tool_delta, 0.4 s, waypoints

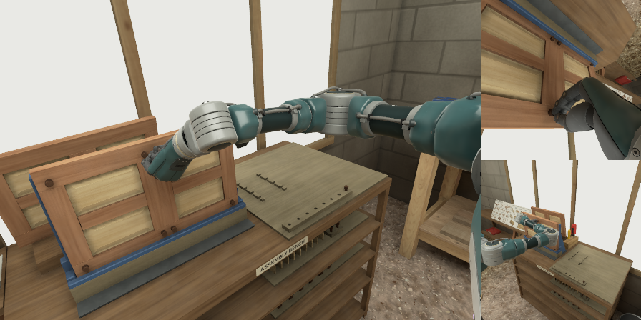R -209 246 585, -65 -3 76, -33 91 -24, 0, tips 14 41 124, 23 48 123, 6 51 125, -10 41 61, -21 41 55. Base. Camera 567, -3 43 90, 100 8 0

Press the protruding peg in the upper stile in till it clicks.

R502499512501500500501t500503499i501504502m500499499r500500500l500500500 B500500500
